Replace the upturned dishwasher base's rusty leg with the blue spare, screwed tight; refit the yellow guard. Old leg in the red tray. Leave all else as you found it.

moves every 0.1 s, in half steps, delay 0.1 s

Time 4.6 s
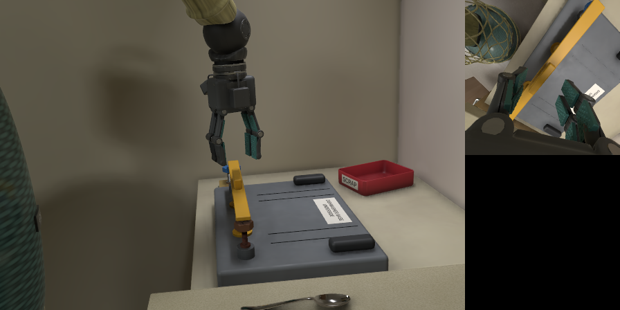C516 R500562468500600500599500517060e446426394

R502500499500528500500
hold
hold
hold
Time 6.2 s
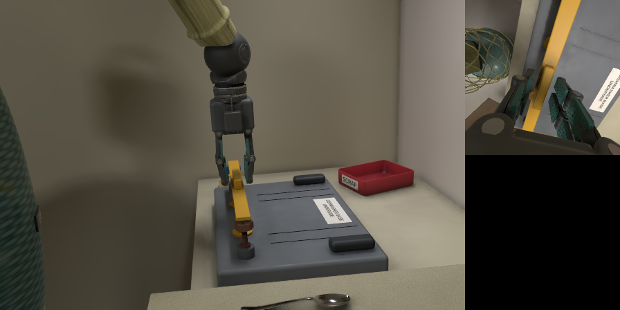C516 R499572468500600500600500506031e448428401

hold
hold
hold
hold
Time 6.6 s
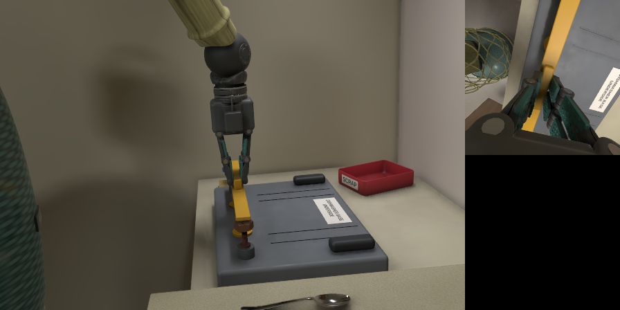C516 R499572468500600500600500506014e448428401

R498494501
R498486501
R498474501
R498462501
R499464498
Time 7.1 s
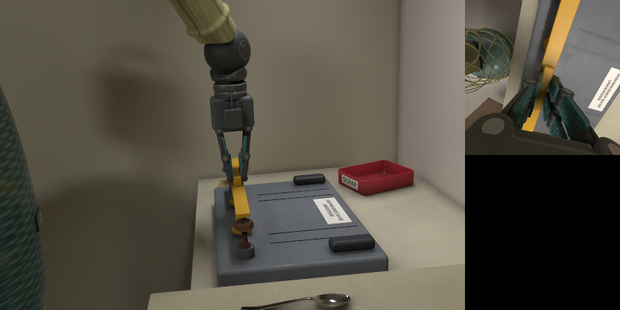C516 R499569468500600500600500506014e446427399

R500466500
R500474500e491494484
R500484500e497496490
Re500498496
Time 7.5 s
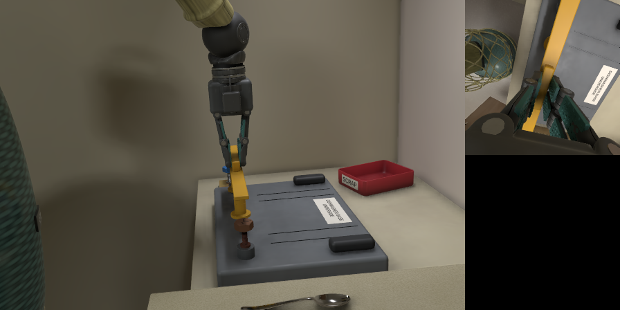C516 R499562468500600500600500506014e443425396

hold
hold
R498498501
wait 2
R514498501
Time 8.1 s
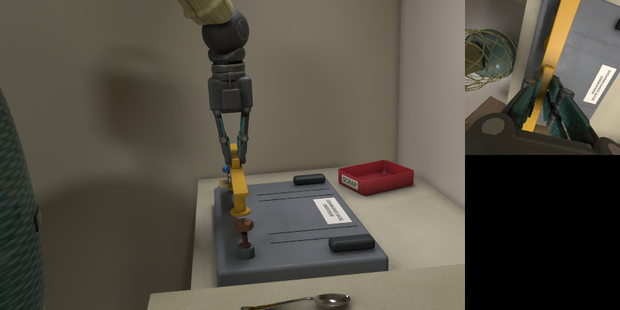C516 R499562468500600500600500506014e443425396

R530500502
R554504503
R573512504e549522507
R581522506e560530511
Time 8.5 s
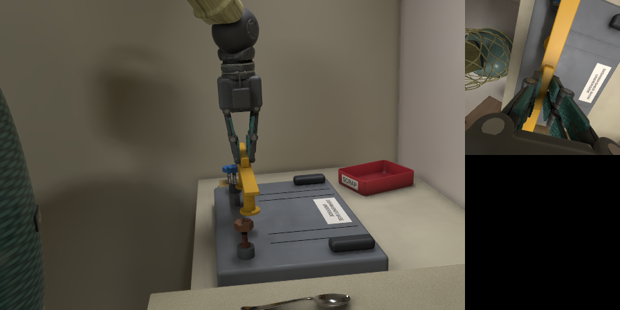C516 R508562468499600500600501506014e451428397

R580530505e560532515
R562530505501500497500e548528517
R540528503
R517524502
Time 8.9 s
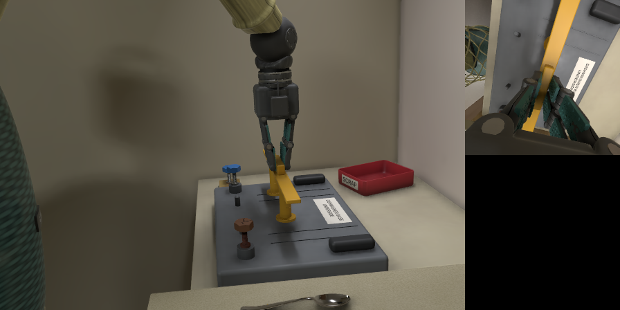C516 R523569469499600500600501506014e462435400

R504516500
R500512500
R498506501
R498502501
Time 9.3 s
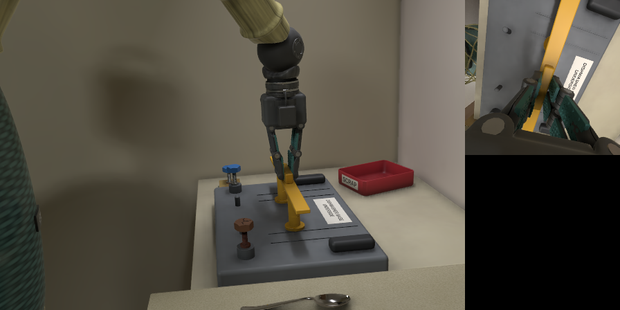C516 R524572469500600500600500506014e463436402

hold
R500502500
hold
hold
R500500500
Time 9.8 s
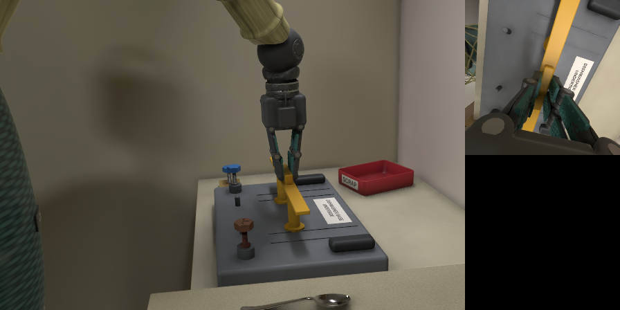C516 R524572469500600500600500506014e463436402

R498500501500500500532
hold
hold
hold
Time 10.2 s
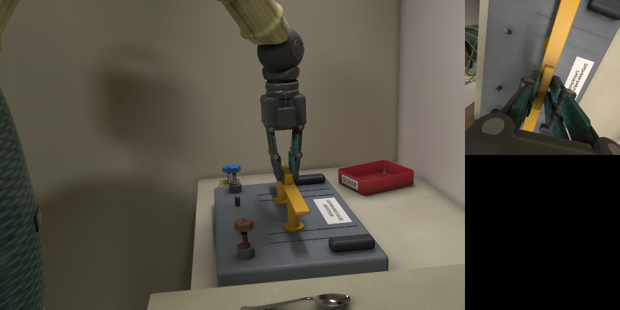C516 R524572469500600500600500506047e463436402

R500498500
R500492500
R499482498
R496472493500496500500
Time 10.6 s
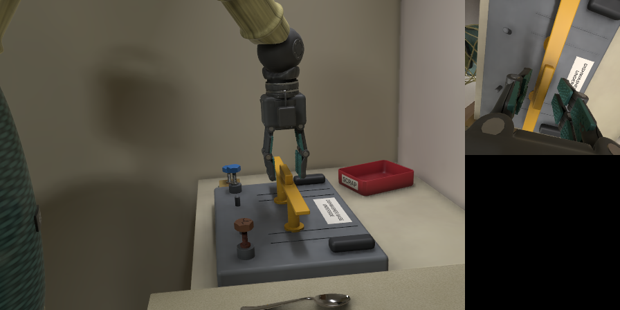C516 R524571469500600500600500506046e462435401

R491466484500492500520
R483464468500488500500
R473470451500484500500e481476440
R462482434500476500500e484476424
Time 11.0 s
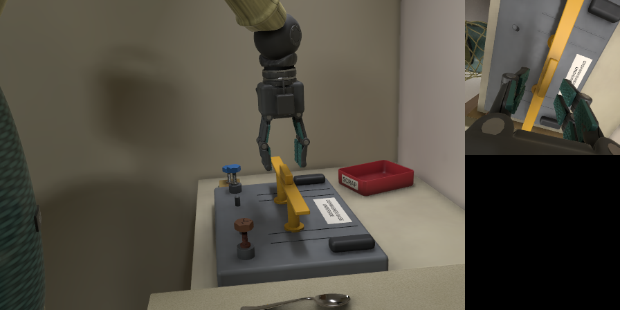C516 R521564462500600500599500514066e458430392

R458492423500472500500e484476420
R455502417498472501500e485480422
R454510416498470501500
R455518417498470501500
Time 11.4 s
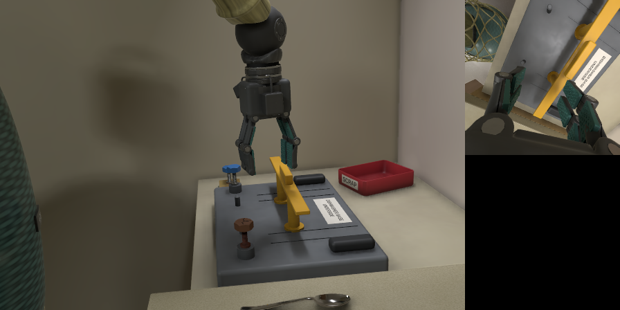C516 R512563447500600500595500533066e455426375

R457522421500472500500
R463524436500476500500
R471520450498482501500e501500456
R481514465498488501500e503502469
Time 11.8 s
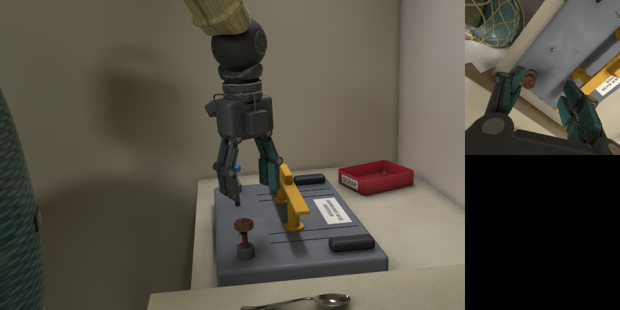C516 R503569430501600500585499552066e453425362

R490508481498492501500
R493504492
hold
hold
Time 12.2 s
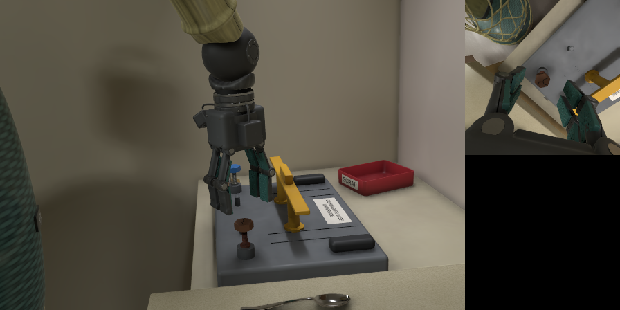C516 R501570428500600500583500555066e453425360

hold
R500508500
R500516500500500500480
R501528502
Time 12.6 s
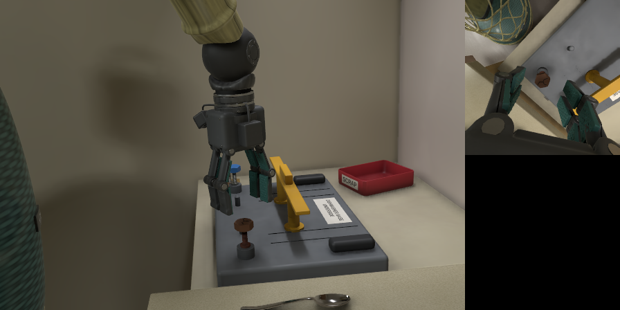C516 R501571428500600500584500555066e454425361

R500534500500498500500
R500536500
R498532501
R498524501
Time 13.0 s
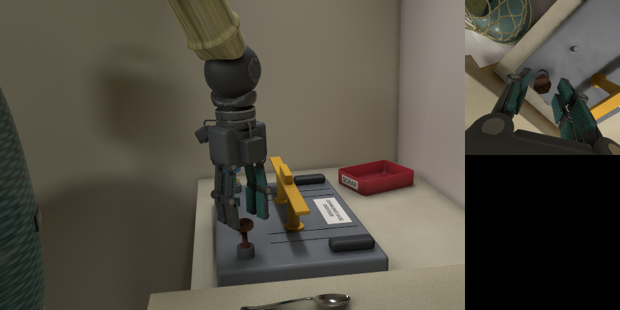C516 R502578428500600500583500556046e458427367

R498514501e511506503
R500506500e507504496
hold
R500500500500500500460
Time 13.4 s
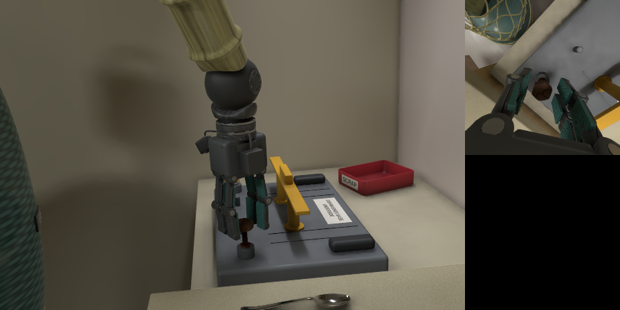C516 R502581428500600500583500556046e459428367

R498500501500500500460
R498500501500500500460
R500500500500500500472
hold
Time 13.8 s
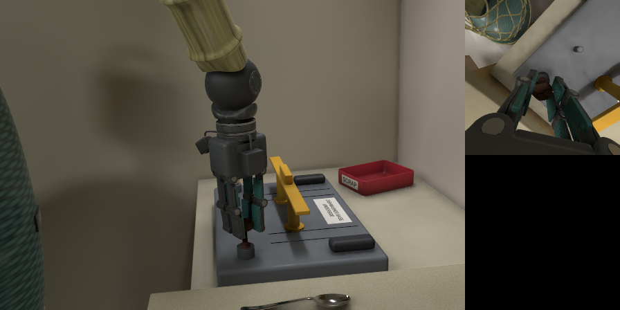C516 R501581428500600500583500556027e459428367

hold
hold
hold
R500500500500466500500
R500500500500428500500
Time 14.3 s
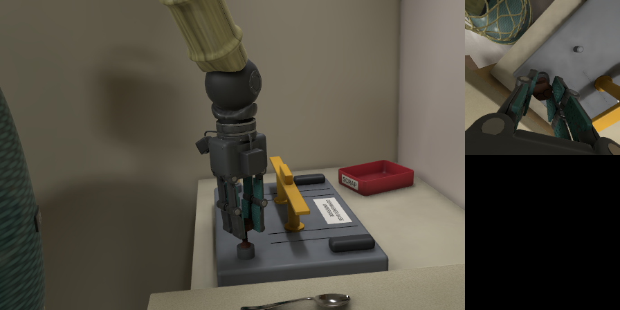C516 R501581428500600500573500569027e461429366

R500500500500404500500e555532425
R501500502500392500500
R501500502501386502500
R501500502501388502500e568556415
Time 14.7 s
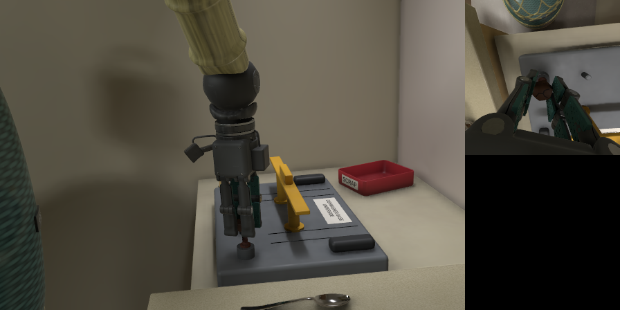C516 R501581427501600499512500599027e472436350

R501500502501388502500
R501500502501388502500e562564425
R500500504501388502500
R500500504501388502500e553566442
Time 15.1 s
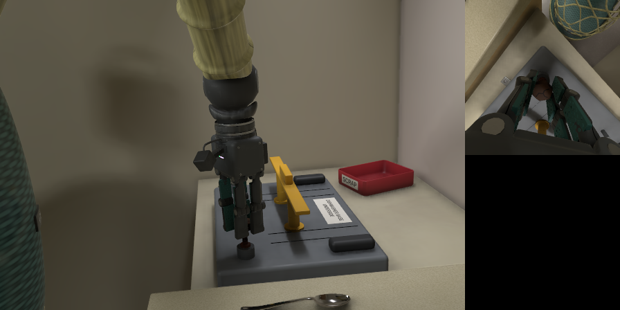C516 R501581427501600500434501576027e484448335

R500500504501388502500
R500500504501388502500e543564454
R500500504501388502500e542562459
R498500505501390502500e538558466
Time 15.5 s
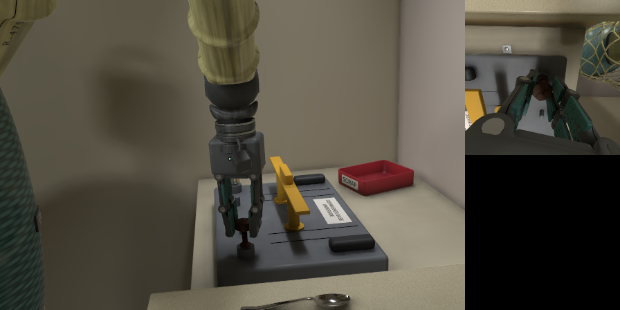C516 R502581427501600500400501502027e493461325

R498500505501390502500
R498500505499390503500e530552475
R498500505498392501500
R498500505501392502500e524546482
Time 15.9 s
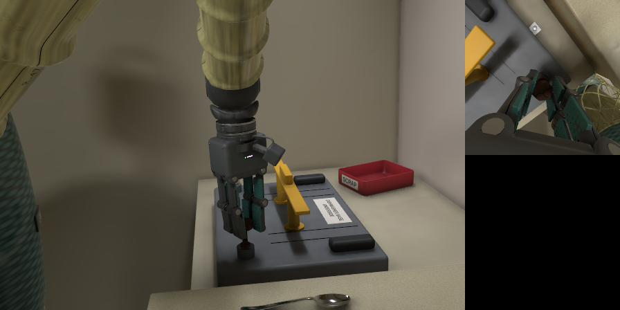C516 R502581427501600500430500429027e499471319

R497500504501392502500e524546482
R497500504500394500500
R497500504498394501500e521540489
R497500504498392501500
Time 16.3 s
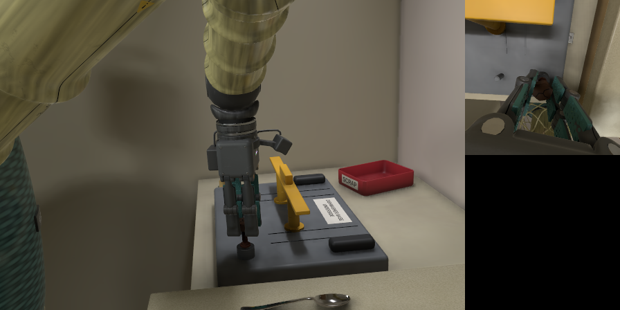C516 R502581427500600500512500401027e503480315

R497500504500392500500
R496500502500394500500e514534492
R496500502498398501500
R496500502500408500500e512528493
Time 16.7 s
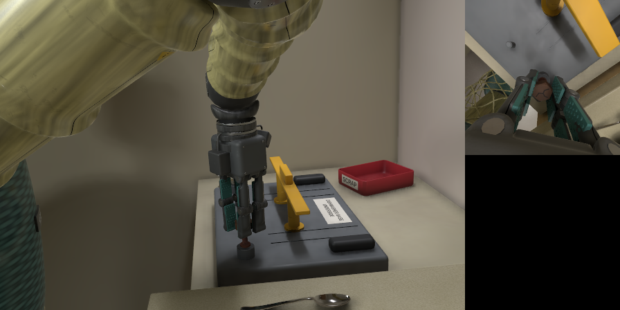C516 R502581428500600500578500437027e506487313

R496500502500432500500
R498500501500470500500
R498500501500492500500
hold
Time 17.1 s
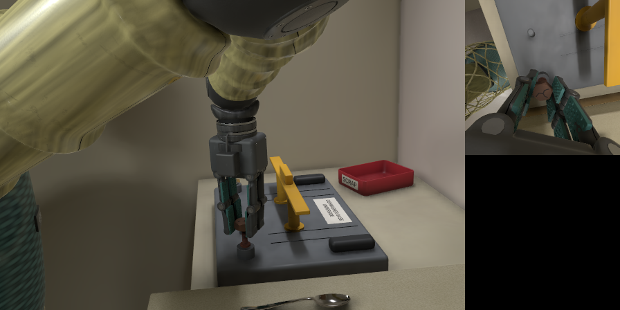C516 R502581428500600500590500456027e507490312

hold
R498500501500500500519
hold
hold
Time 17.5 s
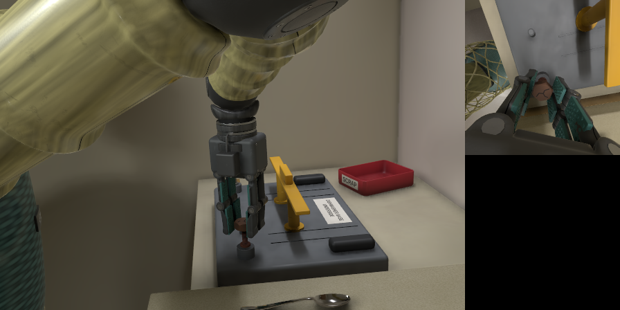C516 R502581428500600500590500456047e507490312

hold
R498500501500520500500
R498500501500552500500e496488505
R500498500500580500500
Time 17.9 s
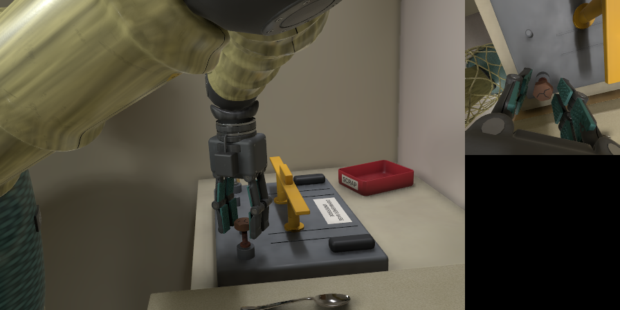C516 R501581428500600500580500441046e507488313

R500500500498596501500e490474510
R501498502500604500500
R499500503500606500500e486468512
R498498501500606500500
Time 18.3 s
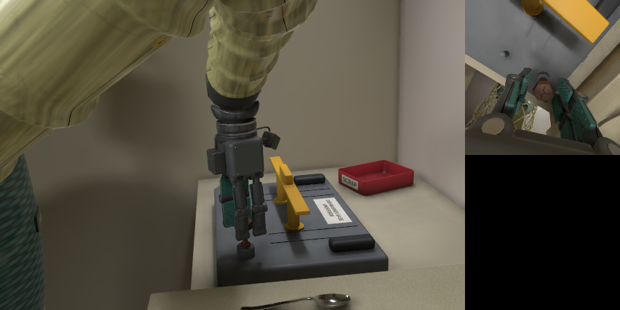C516 R501581428500600500518500402046e504482315

R500500500500606500500e485466515
R500500500498606501500
R500500500498604501500e484464516
R498498501500606500500
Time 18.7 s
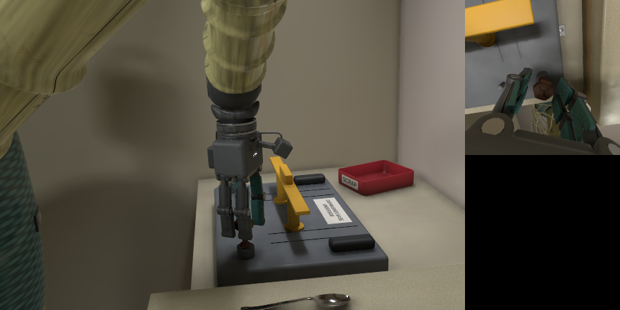C516 R502581428500600500434500425046e500474318

R498498501500606500500e478458519
R500498500499606498500e477458521
R500500500499608498500
R498500501500610500500e469450531
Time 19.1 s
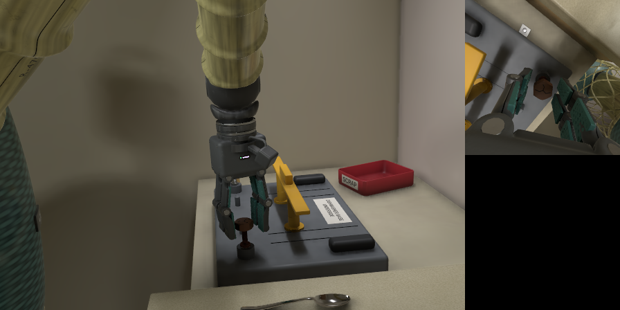C516 R502581428500600500400500496046e495464323

R498498501500610500500
R500498500500612500500e465448537
R500498500500614500500
R500500500500612500500e459444550
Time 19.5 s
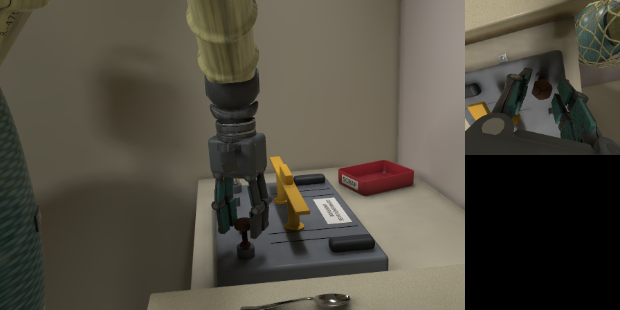C516 R501581428500600500423500564046e487453331

R498500501498612501500
R499500503498610501500e451444561
R501498502500610500500
R500498500500612500500e441446568
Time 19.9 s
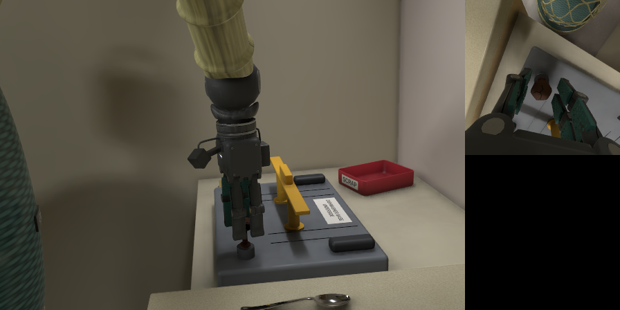C516 R502581428500600500496500600046e476440345

R497498499500612500500e442450574
R500500500500610500500e442456577
R500500500499600498500e447464574
R500500500499582498500
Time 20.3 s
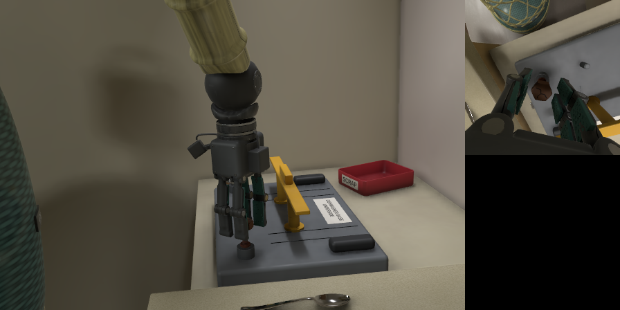C516 R501581428500600500574500567046e464431361

R500500500500548500500
hold
R502500499500502500500
R500500500500500500460
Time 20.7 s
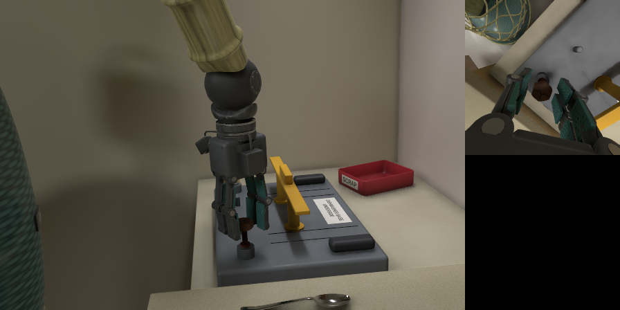C516 R502581428500600500583500555046e461429365

R498498501500500500460
R498498501500498500460
R500500500500498500472
R500500500500494500500
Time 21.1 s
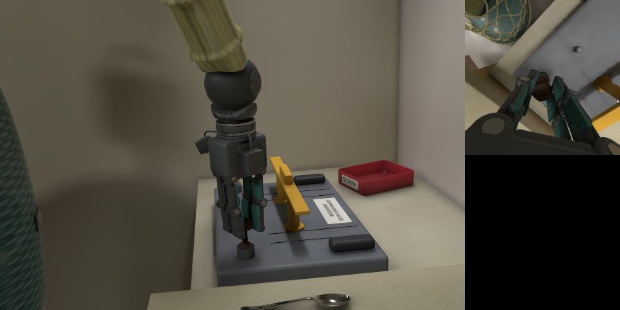C516 R501581428500600500583500556027e461429365

R500500500500466500500
R500500500500432500500e538522448
R500500500500408500500
R501500502500394500500e561544419
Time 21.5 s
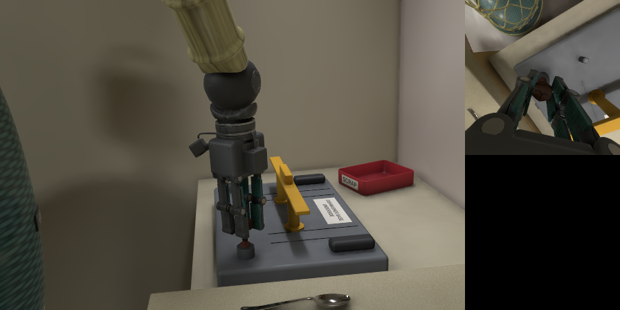C516 R501581428500600500551500586027e467432356

R501500502500388500500
R503500501501388502500e565558419
R501500502501388502500e563562423
R502500504501388502500
